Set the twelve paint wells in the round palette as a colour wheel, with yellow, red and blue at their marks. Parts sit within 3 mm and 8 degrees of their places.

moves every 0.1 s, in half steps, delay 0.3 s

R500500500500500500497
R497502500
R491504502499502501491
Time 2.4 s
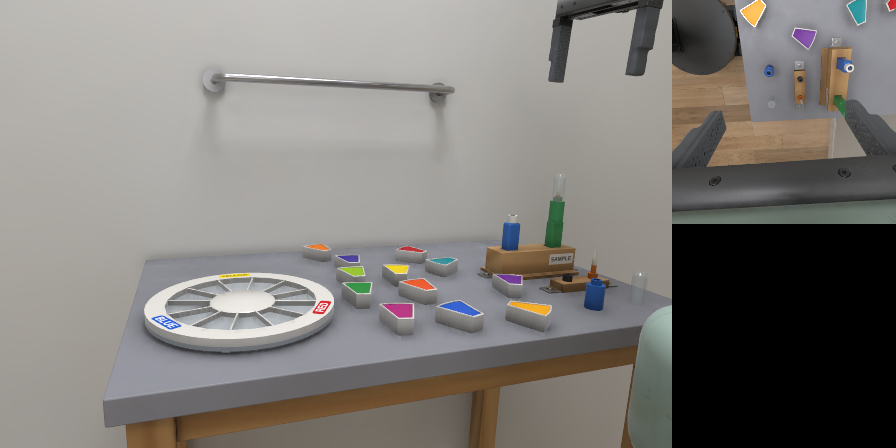C510 R583479409496600502466497594110e597389324

R475514508498504507500
R456526517495508512489
R435538523493512517500
R420548528492514521489
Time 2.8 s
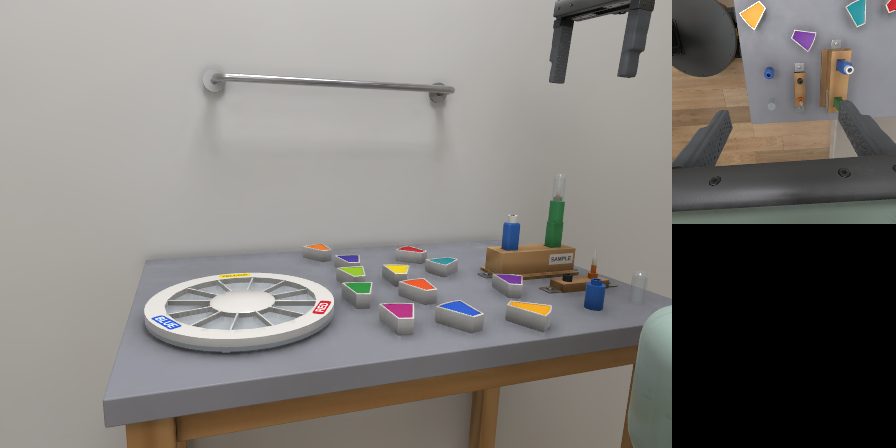C510 R581480409495600501467497594098e597389324

R412556530493514525500
R409564533494514527491
R409570533494516527500
R409576533494516527497
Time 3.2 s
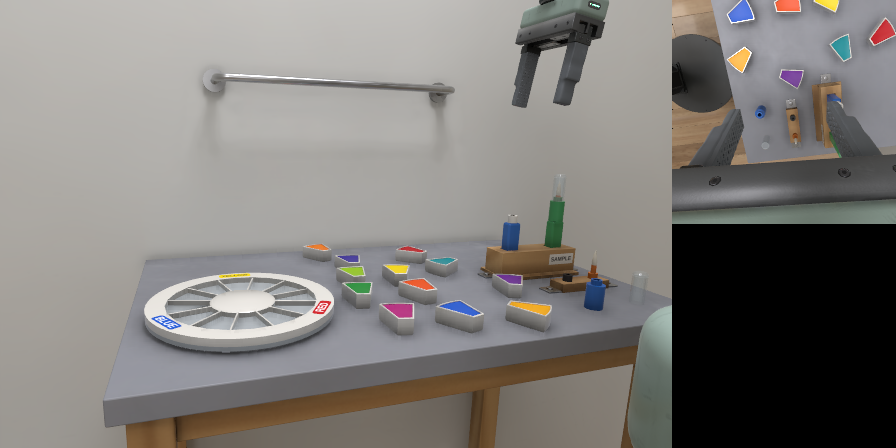C510 R566489415481598497476498597076e595391335

R409582533496516525500
R409586533497516527500
R416582529497514524500
R432574526499512520500
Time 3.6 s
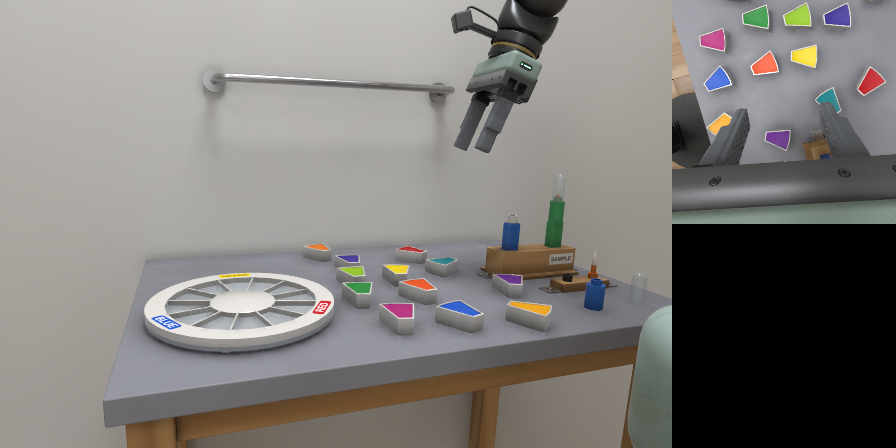C510 R546505422462592496488500599064e591398352

R452552518502508514500
R475528511502504509500
R490510504501502504500
hold
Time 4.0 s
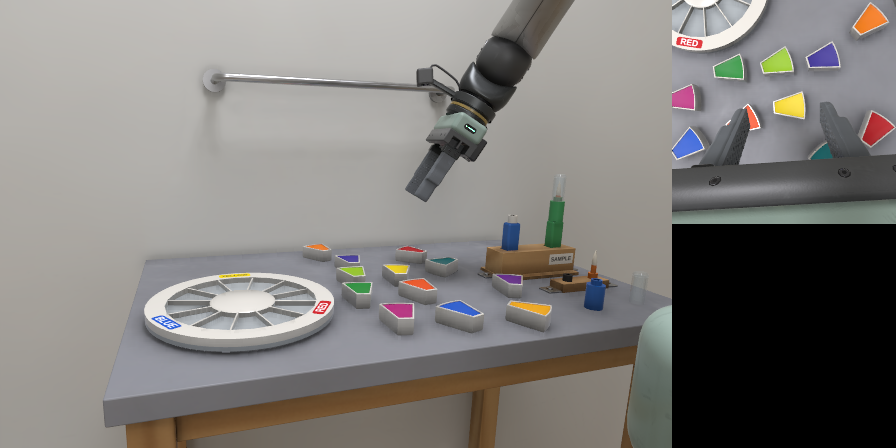C510 R529523428447585498498501600064e589409369

R500500500
hold
hold
R500510500
R499528499
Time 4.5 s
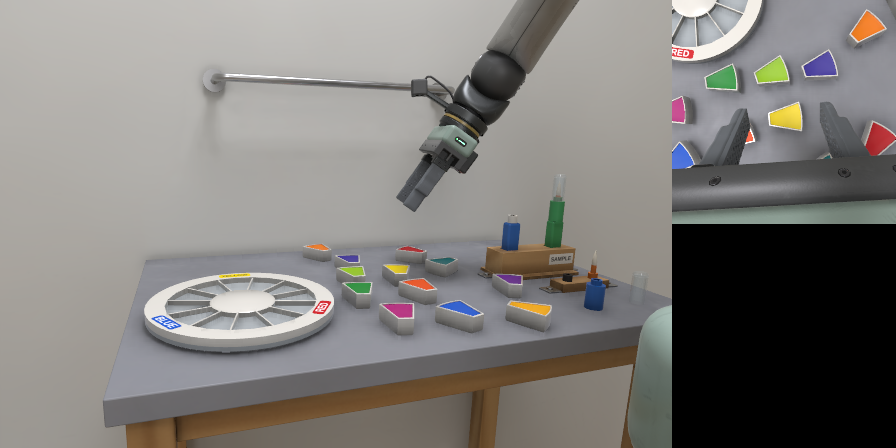C510 R526525429445583499499500600064e589412373

R496542498
R493550498500498500500
R493554498
R495556497
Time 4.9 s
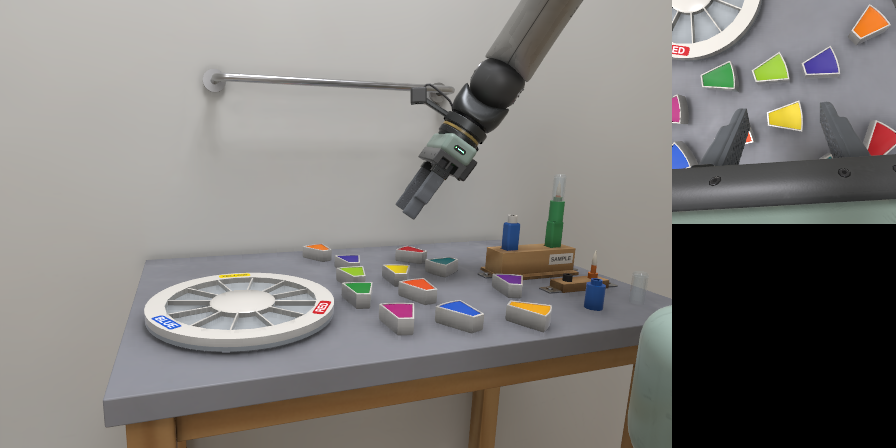C510 R526529429445583499499500600064e589413375

R496552498500498500500
R497544500
R496538498
R499532499
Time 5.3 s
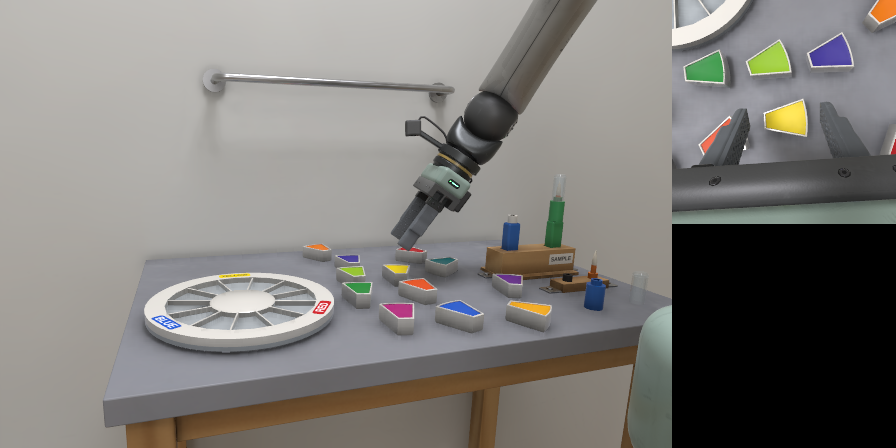C510 R525541428445584499498500600064e589420382

R500526500e509520516
R500520500e509516513
R500512500
R500508500500500500460
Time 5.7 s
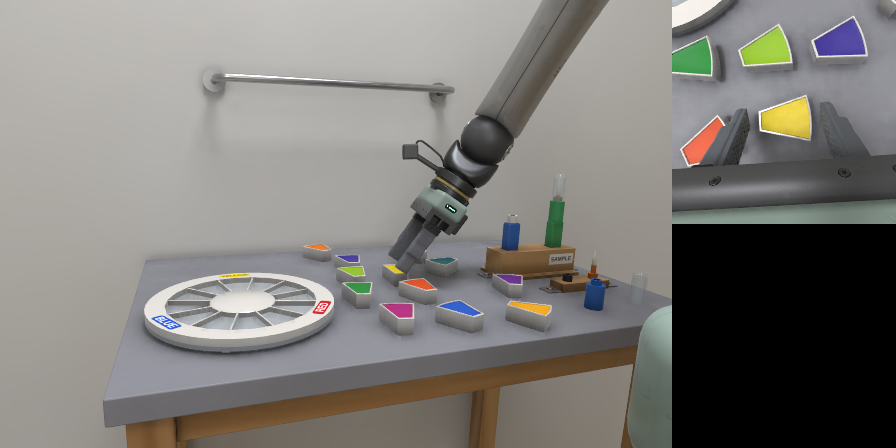C510 R524549428445583498497500600064e589426387

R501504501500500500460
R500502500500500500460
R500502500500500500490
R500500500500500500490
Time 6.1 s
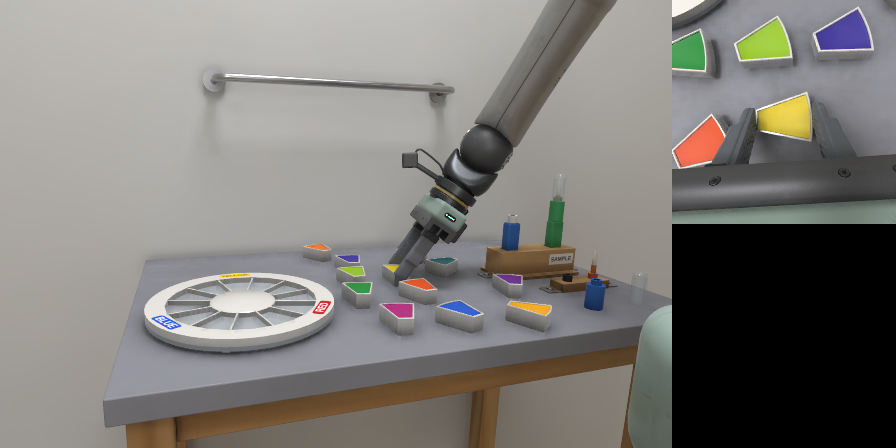C510 R524552428445583498497500600050e590429389

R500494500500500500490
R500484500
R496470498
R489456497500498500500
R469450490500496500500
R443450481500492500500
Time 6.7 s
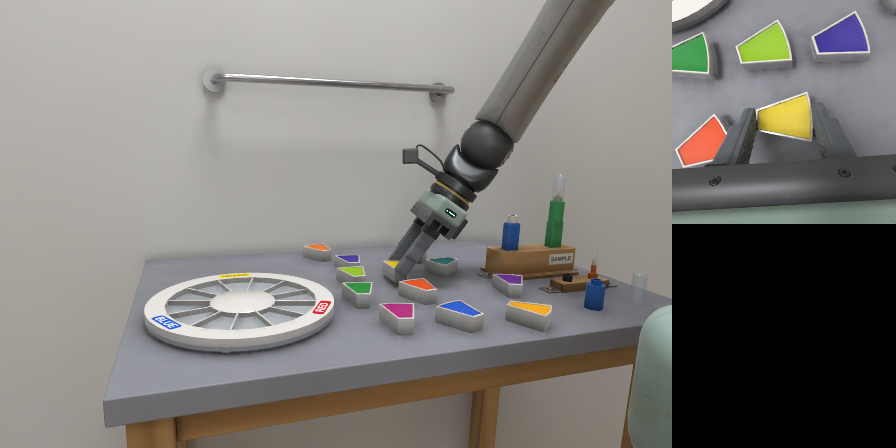C510 R524549428445583498497500600050e590428388

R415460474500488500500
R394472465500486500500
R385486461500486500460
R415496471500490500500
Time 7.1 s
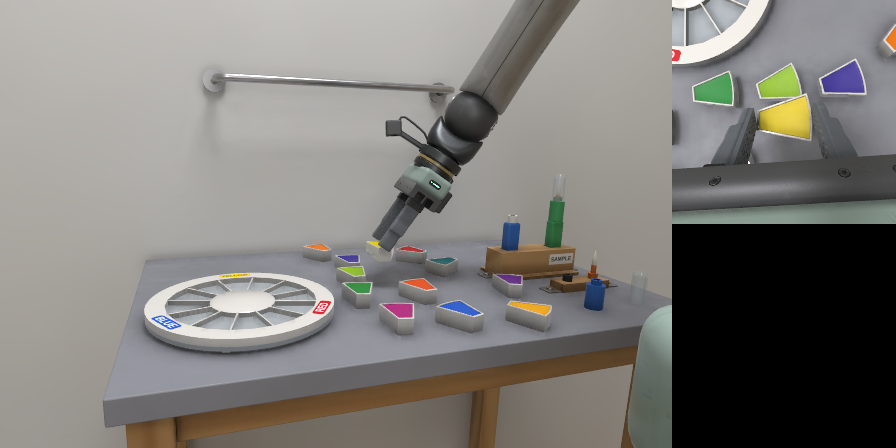C510 R515539425445583496493500600041e585421382

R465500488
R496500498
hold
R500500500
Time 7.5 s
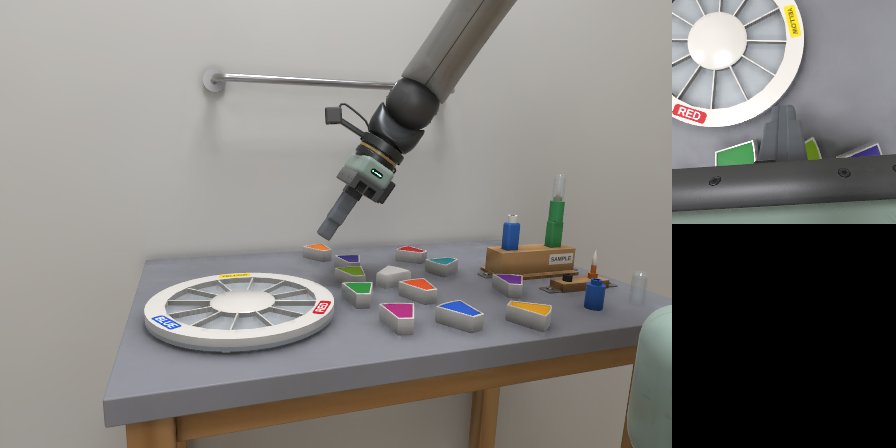C510 R494536419446584491484500599000e571422379

R504500502
R508500503
R522500507500504500500
R546502515500506500500
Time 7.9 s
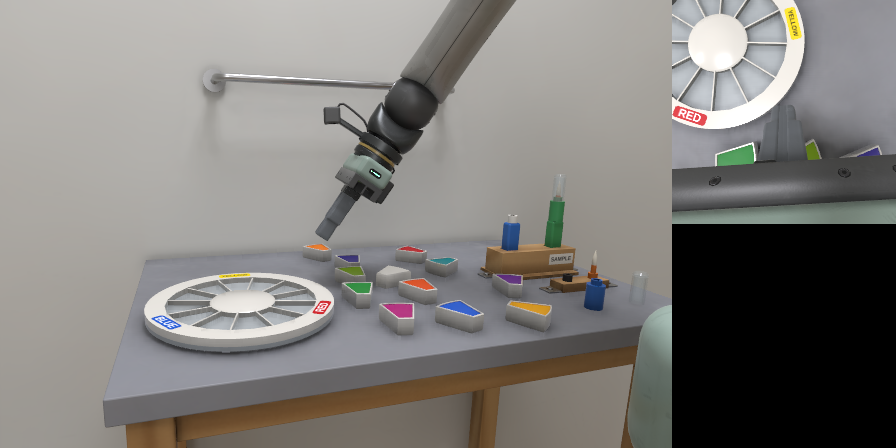C510 R494536419446583491484500599000e570422379

R569508524500508500540
R589520531500512500540
R593526530500512500540
R582530526500510500524
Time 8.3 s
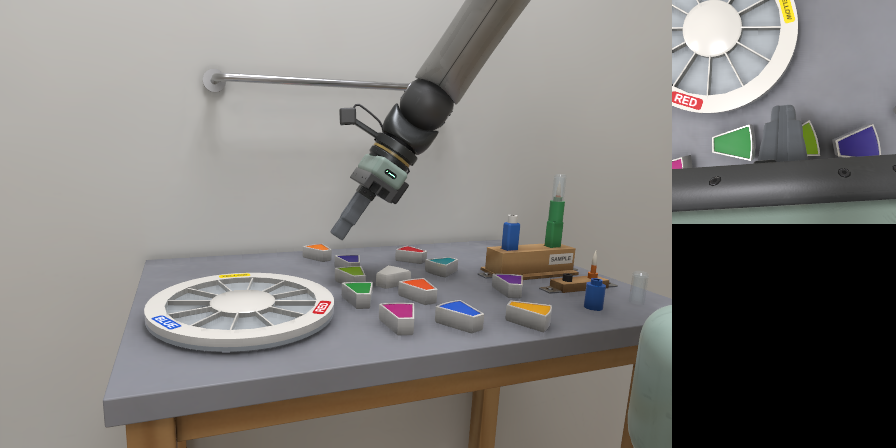C510 R502536421445583493487500599003e574421379

R560528519500508500500
R533518510
R515508505500502500500
hold
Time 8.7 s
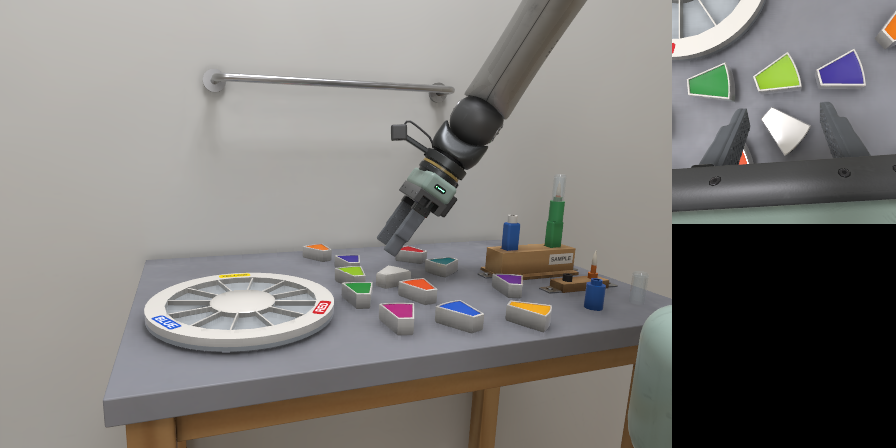C510 R521542427445583498496500600064e586422383

hold
hold
R493498498500498500500
R483496496500492500500
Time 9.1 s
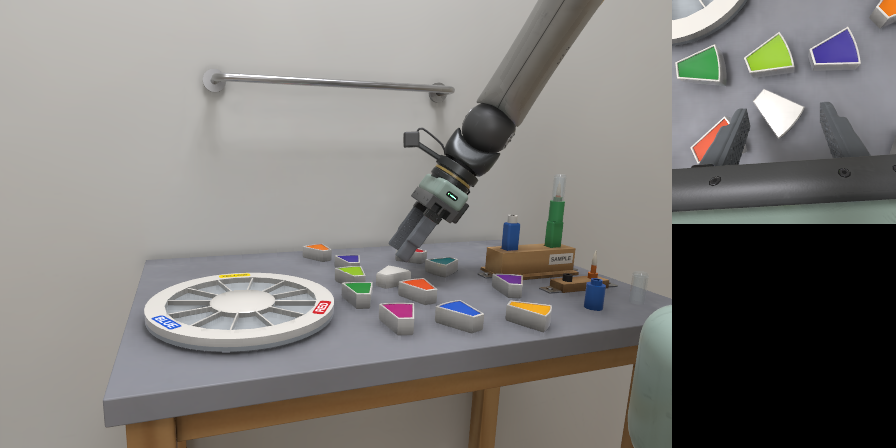C510 R524544428445583498497500600064e589423384

R462494491500482500500
R444494485500474500500
R434500483500470500500
R439504485500472500500
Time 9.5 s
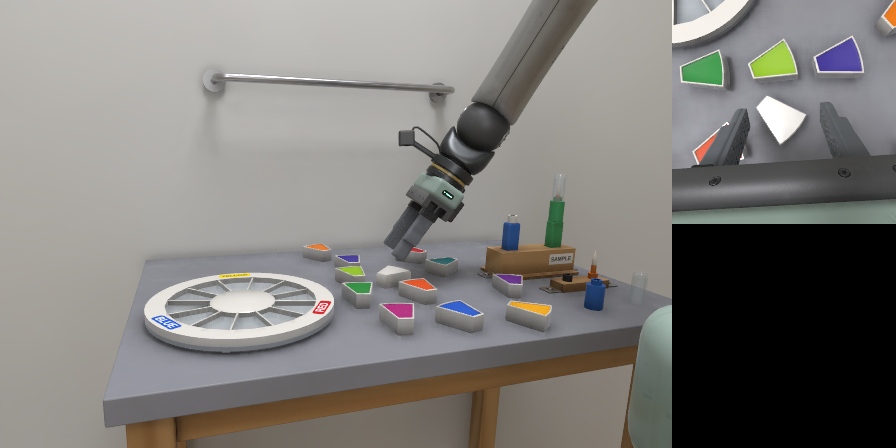C510 R521543427445583496492500600064e588423384

R457506488500480500500
R476504494500490500500
R492502500500496500500
hold
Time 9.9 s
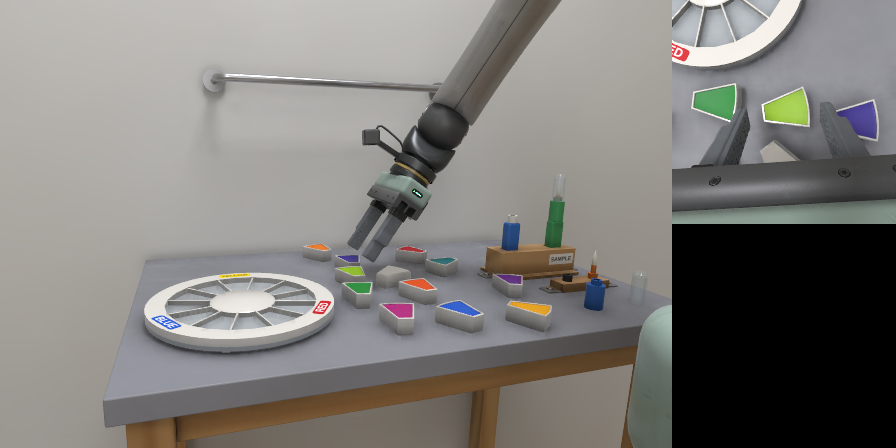C510 R508543424447583484471500596064e578427385

hold
R500508500
R500518500499498501500
R500524500
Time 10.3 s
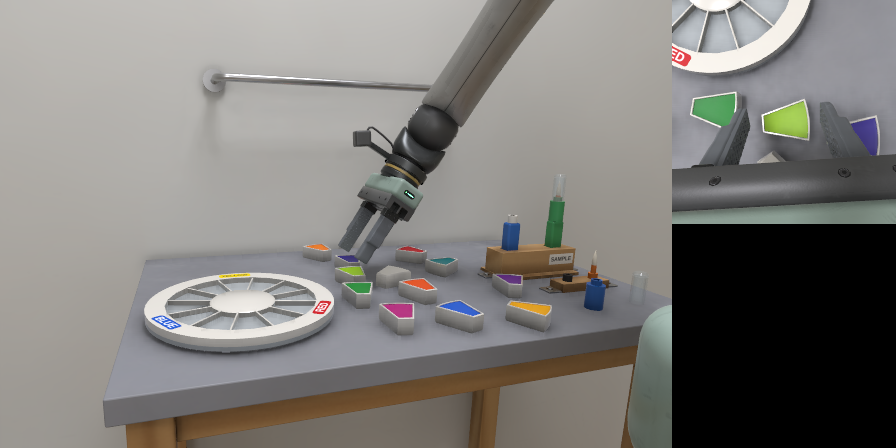C510 R506544424448583482468500595064e576429386

R500528500
R500524500
R501518501
R500510500
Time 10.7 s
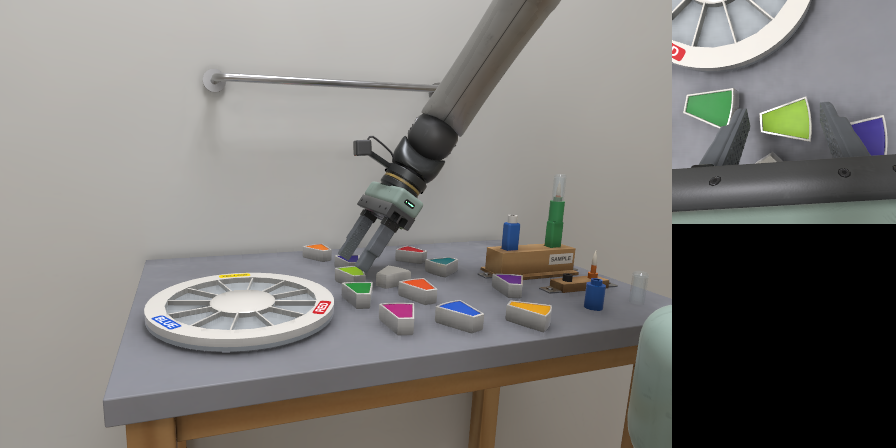C510 R506548424447583481467501595064e576432388

R500506500
hold
hold
R500500500500500500460
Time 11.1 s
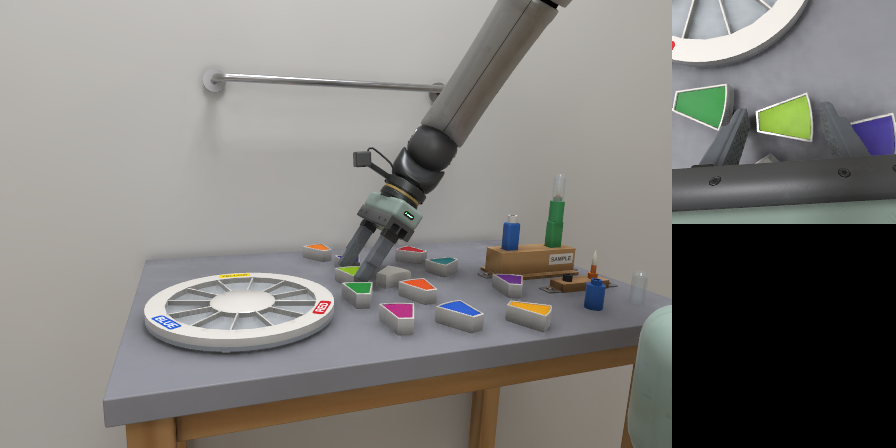C510 R506552424447583481468501595064e575434389

R500500500500500500460
R500500500500500500460
R500500500500500500490
R500498500500500500490
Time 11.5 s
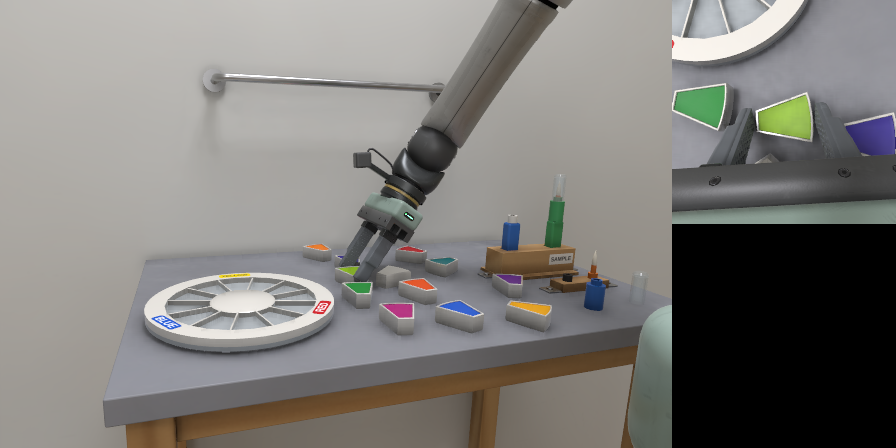C510 R506552424447583481468500595050e575435390

R500490500500500500490
R499478499
R495464497501498499500
R488454495500496500500
R467450487500490500500
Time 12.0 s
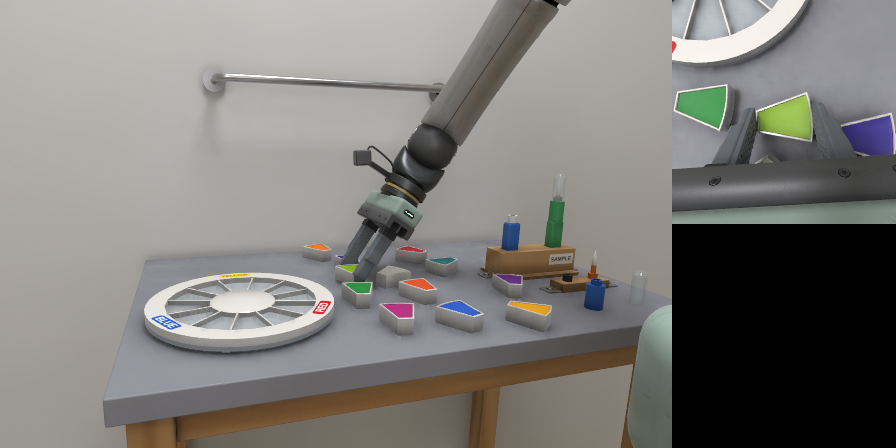C510 R506550424447583481468501595050e576434389

R443456475500484500500
R421468466500478500500
R409480463500474500500
R404492462500472500500
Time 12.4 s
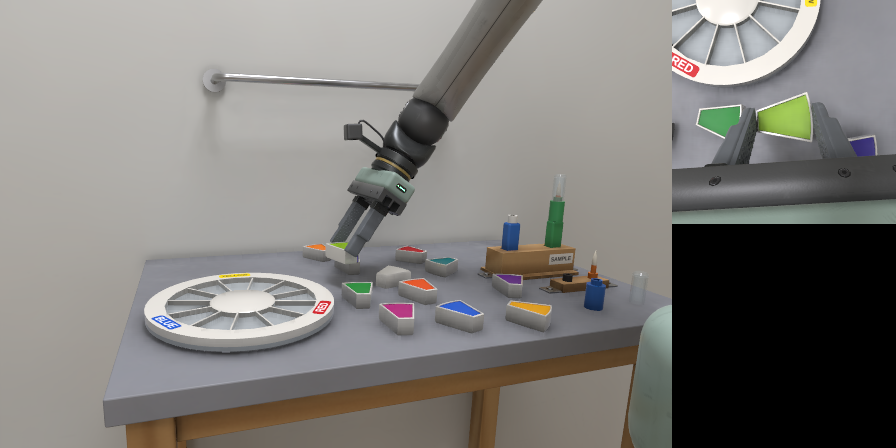C510 R500540421449583479462500593050e573429385

R403498460500472500500
R405508459499472501500
R405518459500472503500
R418522465501476501500
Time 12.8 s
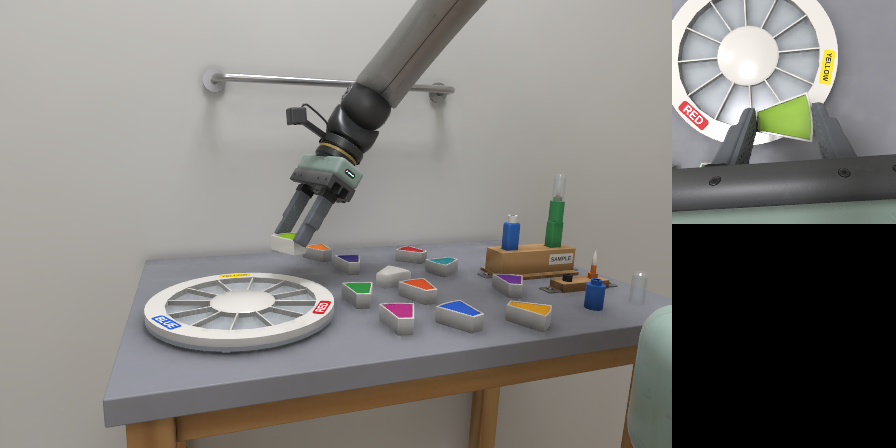C510 R480537413454583469444501583050e561432382

R436522474500482500500
R460516485500490500500
R481510493501496501500
R495502497501498501500
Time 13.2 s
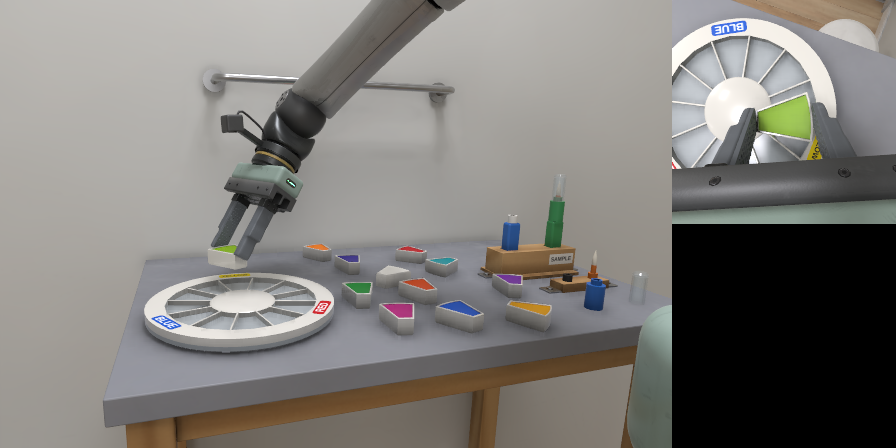C510 R461540405461583460429500570050e546444380

R499502499
hold
hold
R501506501
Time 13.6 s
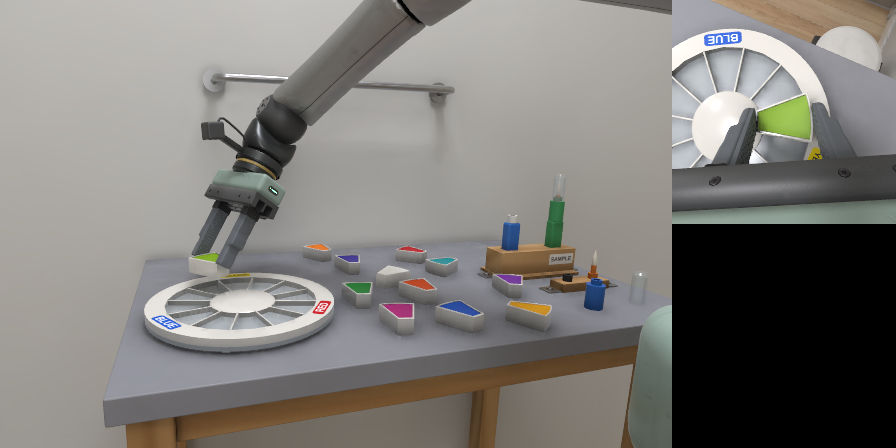C510 R457542404462583459426500568050e542449379

R500512503500502500500
R499518501
R500522500
R500522500
R500518500
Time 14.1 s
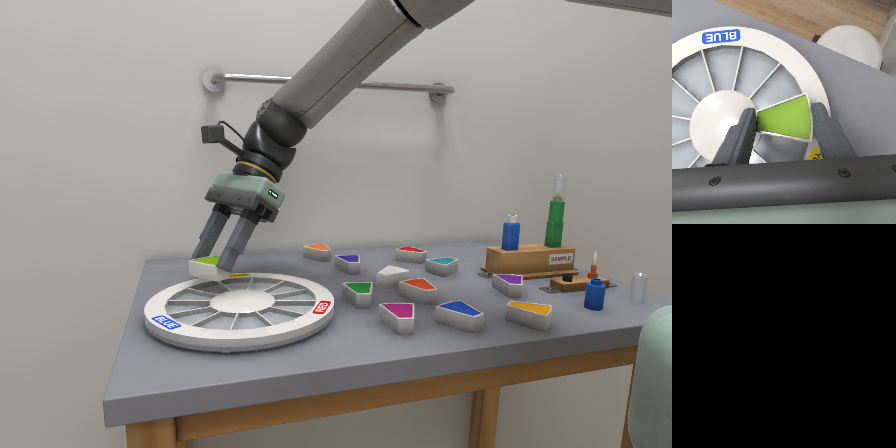C510 R457544404462583459427500568050e541450380

R500512500
R500508500
hold
hold
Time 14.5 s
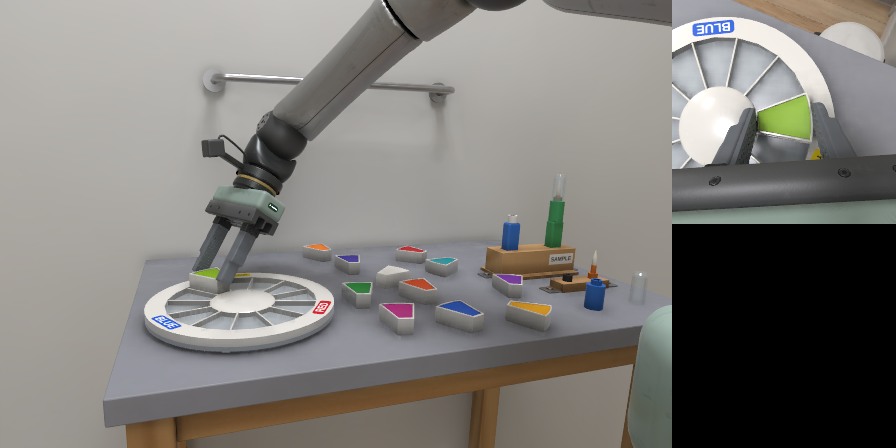C510 R457548404462583459427500568050e541453380

R500502500500500500514
hold
hold
hold
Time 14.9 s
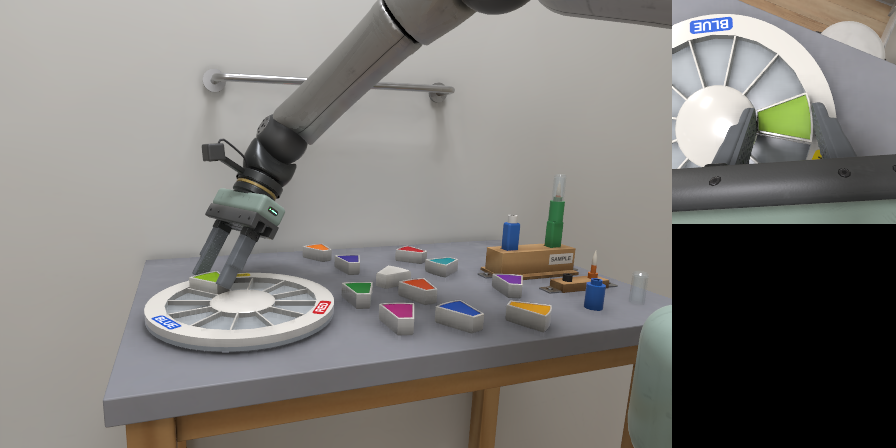C510 R457549404462583459427500568050e541454381

R500498500
R500494500
R500488500
R504480502501502499500
R510476505503508495500
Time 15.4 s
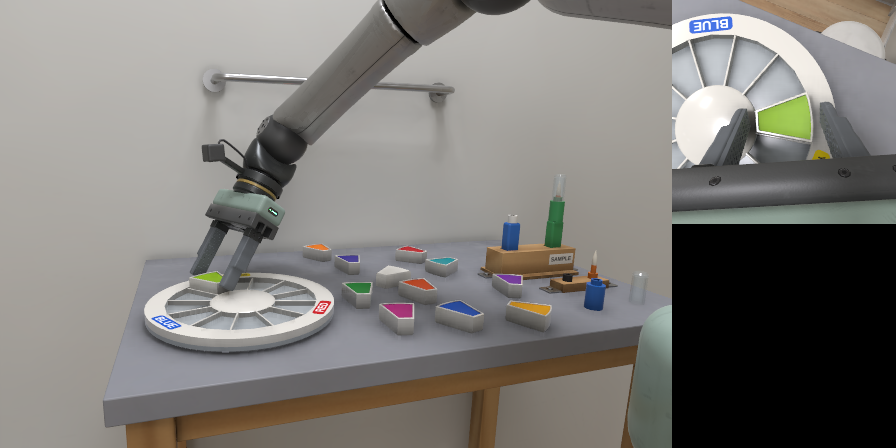C510 R457549404462583459427500568064e541454381

R526476511511518488500
R543478518517530480500
R560480522520542471500
R569486527523548466500
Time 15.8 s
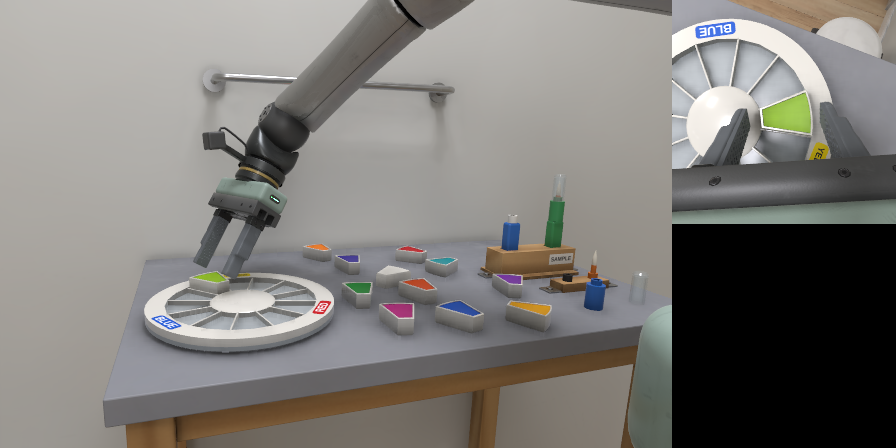C510 R458545405463585463430501572064e541450379

R575490530521552460500
R578492530518554457500
R578494530514554455500
R576496529508552452500
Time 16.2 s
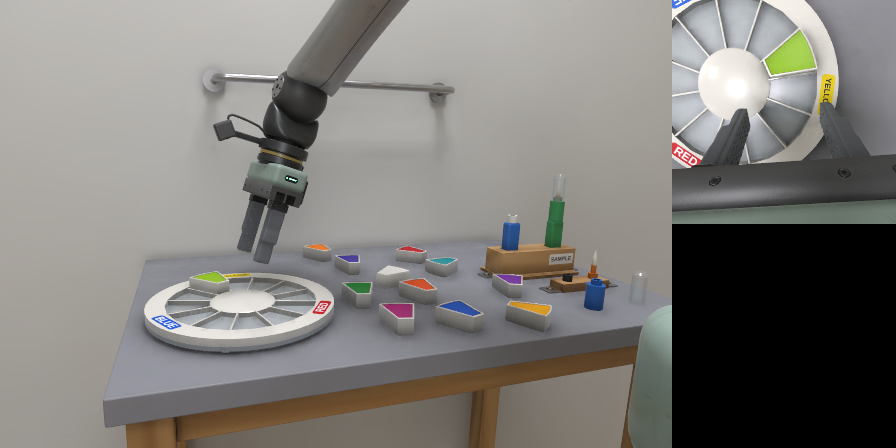C510 R472541410476596488457501590064e541433368

R576500529503552452500e464536487
R578502527499554453500
R579504529494554454500
R575508527489552454500
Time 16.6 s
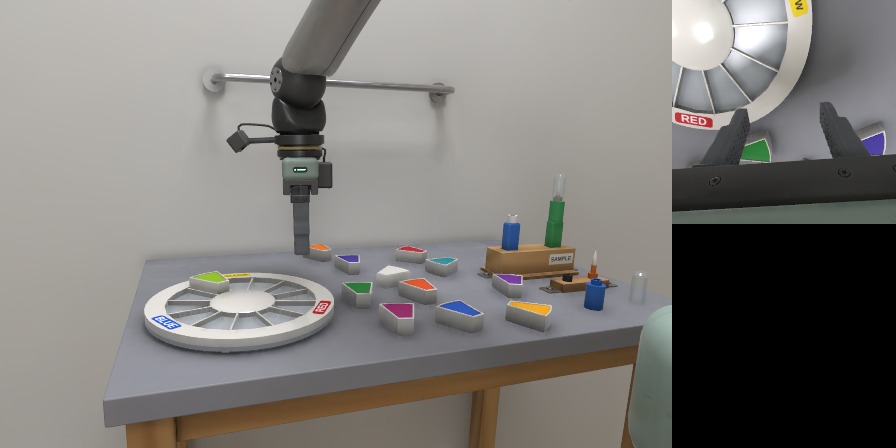C510 R489540416507600499498501600064e533431357

R576514526484552455500
R575518524483550459500
R565522519482544468500
R552522513482536476500
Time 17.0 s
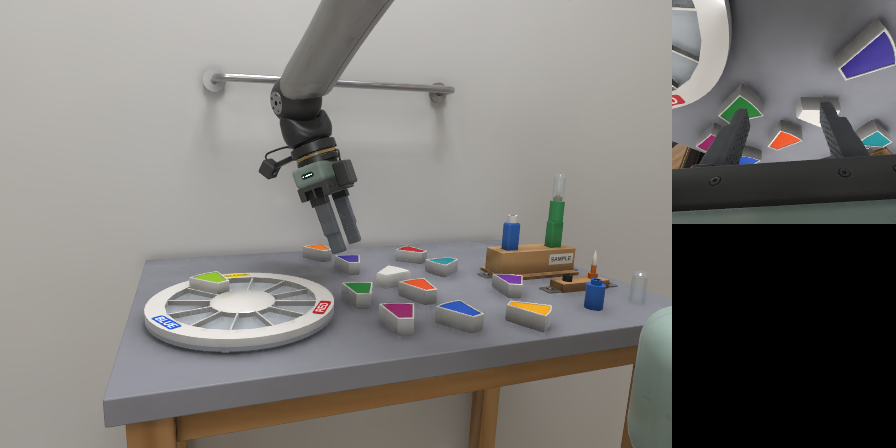C510 R507541422538591483539501592064e528445362

R532516509487522485500
R515510505493510493500
R506504500497504497500
R503502500
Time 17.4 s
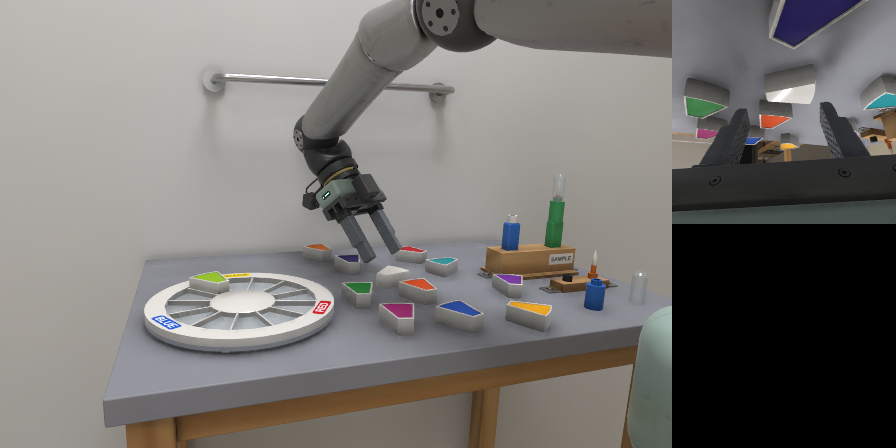C510 R520545426548577458565500576064e531464376

hold
hold
R499508501
R499518501
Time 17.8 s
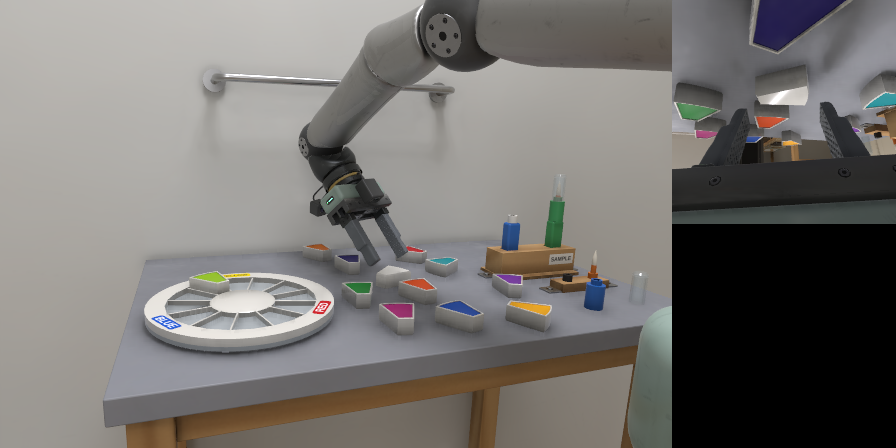C510 R521546426548575455568500574064e533469379

R499524501
R499524501
R500520500
R500516500
